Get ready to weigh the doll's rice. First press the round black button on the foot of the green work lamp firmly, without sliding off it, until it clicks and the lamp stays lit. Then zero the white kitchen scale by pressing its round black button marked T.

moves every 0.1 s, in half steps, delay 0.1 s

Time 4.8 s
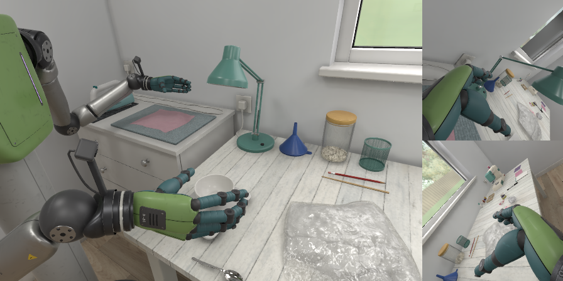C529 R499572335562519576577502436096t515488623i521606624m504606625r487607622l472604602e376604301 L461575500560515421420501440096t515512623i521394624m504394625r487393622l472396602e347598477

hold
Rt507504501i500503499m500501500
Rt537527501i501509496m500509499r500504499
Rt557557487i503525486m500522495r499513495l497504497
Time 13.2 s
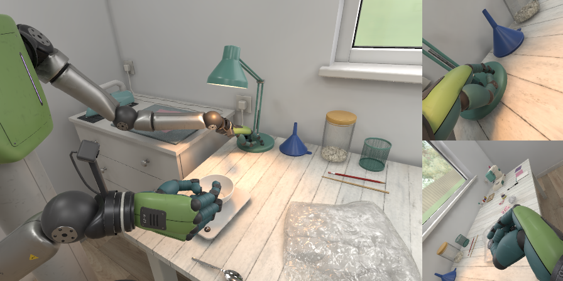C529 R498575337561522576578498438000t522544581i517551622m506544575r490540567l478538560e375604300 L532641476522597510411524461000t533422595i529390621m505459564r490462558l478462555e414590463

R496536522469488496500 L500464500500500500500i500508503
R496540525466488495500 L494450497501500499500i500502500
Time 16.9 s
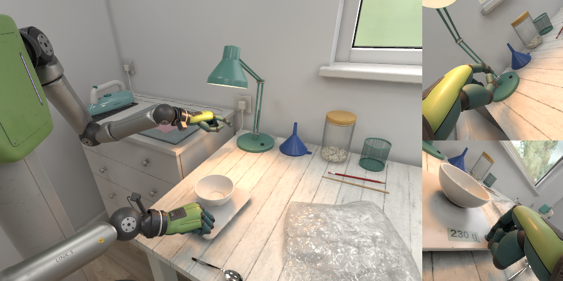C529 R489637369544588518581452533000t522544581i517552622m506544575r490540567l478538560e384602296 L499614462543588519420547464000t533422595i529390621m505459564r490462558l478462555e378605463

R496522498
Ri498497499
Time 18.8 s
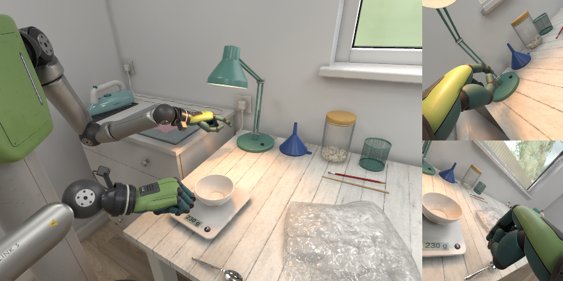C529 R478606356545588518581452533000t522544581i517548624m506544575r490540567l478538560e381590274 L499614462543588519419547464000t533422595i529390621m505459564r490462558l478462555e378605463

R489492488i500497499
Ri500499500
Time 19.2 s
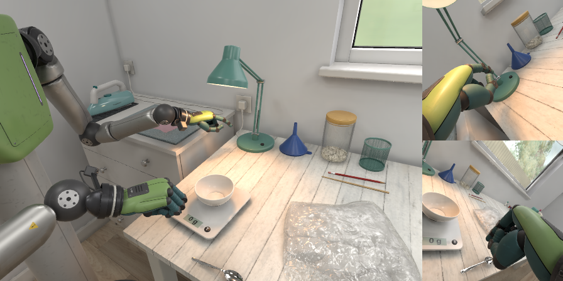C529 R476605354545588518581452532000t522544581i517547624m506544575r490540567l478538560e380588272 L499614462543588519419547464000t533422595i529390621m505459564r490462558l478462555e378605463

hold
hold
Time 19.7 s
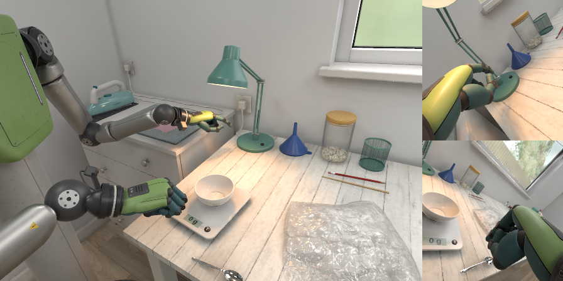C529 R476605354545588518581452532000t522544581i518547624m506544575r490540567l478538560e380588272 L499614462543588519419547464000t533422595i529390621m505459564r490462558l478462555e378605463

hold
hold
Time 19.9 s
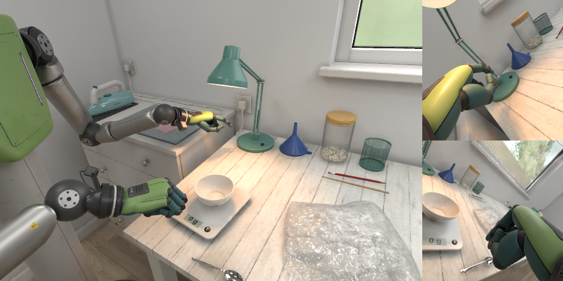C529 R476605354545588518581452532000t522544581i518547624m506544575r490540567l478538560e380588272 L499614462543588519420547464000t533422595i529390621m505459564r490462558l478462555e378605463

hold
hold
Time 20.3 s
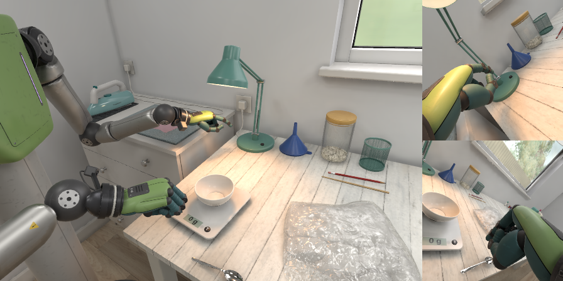C529 R476605354545588518581452532000t522544581i518547624m506544575r490540567l478538560e380588272 L499614462543588519420547464000t533422595i529390621m505459564r490462558l478462555e378605463

hold
hold
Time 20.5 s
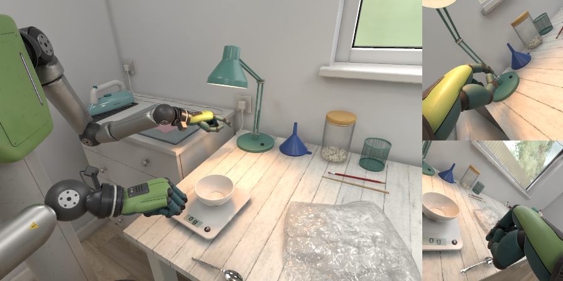C529 R476605354545588518581452532000t522544581i518547624m506544575r490540567l478538560e380588272 L499614462543588519420547464000t533422595i529390621m505459564r490462558l478462555e378605463

done
